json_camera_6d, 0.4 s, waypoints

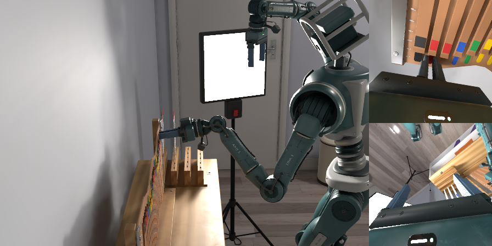R 288 -249 1862, 3 94 35, -49 31 -81, 110. L -82 44 1713, -98 18 9, -2 35 -94, 11. Base. Camera 849, -3 -94 -35
{"right": {"position": [0.288, -0.249, 1.862], "rotation": [0.872, 0.147, -0.468, -0.489, 0.314, -0.813], "gripper": 0.110}, "left": {"position": [-0.082, 0.044, 1.713], "rotation": [0.200, 0.919, 0.341, -0.019, 0.351, -0.936], "gripper": 0.011}, "base": [0.000, 0.000, 0.000]}

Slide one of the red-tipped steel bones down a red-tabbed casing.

{"right": {"position": [0.288, -0.249, 1.862], "rotation": [0.872, 0.147, -0.468, -0.489, 0.315, -0.813], "gripper": 0.110}, "left": {"position": [-0.051, 0.031, 1.711], "rotation": [0.202, 0.917, 0.344, -0.010, 0.353, -0.936], "gripper": 0.026}, "base": [0.000, 0.000, 0.000]}
